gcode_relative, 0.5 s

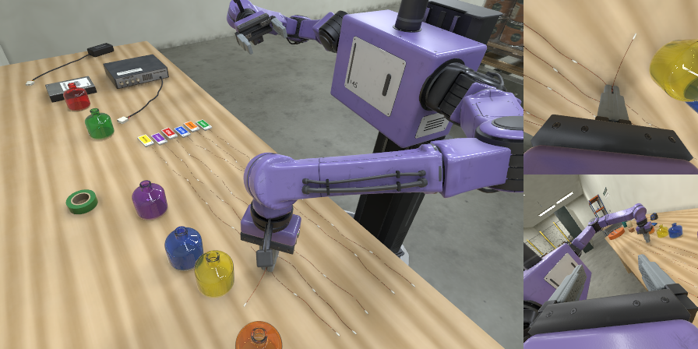R 346 -198 1103, 4 100 -7, 95 -6 -31, 94. L 571 304 868, 0 0 -100, 73 -68 0, 2. Camera 750 636 1403, -33 -69 -64, -91 42 2

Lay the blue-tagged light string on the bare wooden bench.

T2 G91 G1 X-0.3 Y-0.6 Z-0.1 A-2.1 B1.9 C-0.1 S0.0
